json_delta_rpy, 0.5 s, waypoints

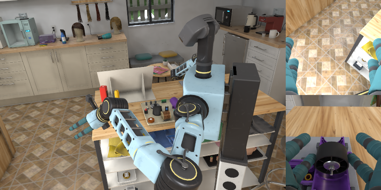R 124 -761 109, -83 -48 -29, -51 86 1, 66, tips 19 -41 131, 19 41 131, -19 30 131, -19 -36 132. L 463 276 316, 75 -25 -61, -32 -95 0, 112, tips 19 66 131, 19 -66 131, -19 -66 131, -19 66 131. Base. Camera -4 841 793, 33 -83 -46, -94 -34 -6

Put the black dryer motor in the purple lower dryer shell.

{"right": {"position": {"x": 0.0, "y": 0.9, "z": -2.0}, "rotation": {"roll": 0.0, "pitch": -0.2, "yaw": 0.0}, "thumb": {"thumb_x": 0.0, "thumb_y": -0.1, "thumb_z": 0.0}, "index": {"index_x": 0.0, "index_y": 0.3, "index_z": 0.0}, "middle": {"middle_x": 0.0, "middle_y": -16.2, "middle_z": -3.8}, "ring": {"ring_x": 0.0, "ring_y": 13.9, "ring_z": -2.0}}, "left": {"position": {"x": -0.1, "y": 0.0, "z": 0.0}, "thumb": {"thumb_x": 0.0, "thumb_y": 0.1, "thumb_z": 0.0}, "ring": {"ring_x": 0.0, "ring_y": 0.1, "ring_z": 0.0}}}
